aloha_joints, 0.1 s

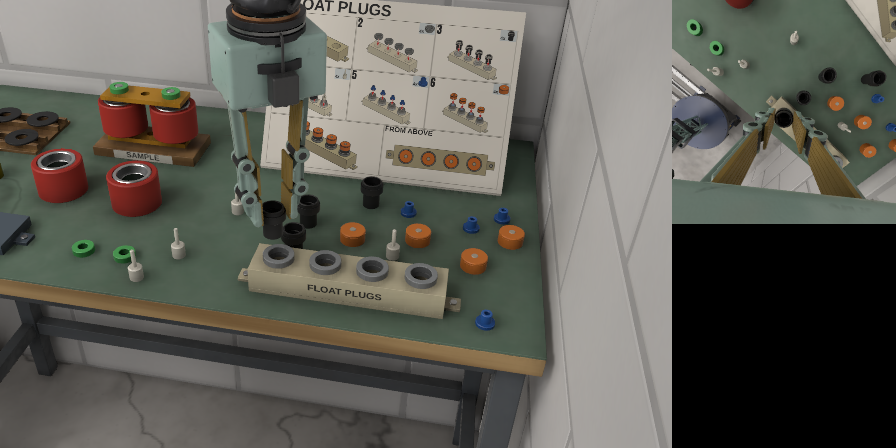R joints 28 38 105 1 37 -64, 703 -352 128, 1 1 -100, 58 -82 0, 36. Torso joints 163. Base. Camera -65 -571 661, 80 14 -58, 18 -98 2
[0.489, 0.668, 1.825, 0.025, 0.645, -1.121, 0.20, 0.163, 0.000, 0.000, 0.000]

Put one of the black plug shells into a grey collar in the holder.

[0.500, 0.678, 1.836, 0.002, 0.630, -1.115, 0.16, 0.163, 0.000, 0.000, 0.000]
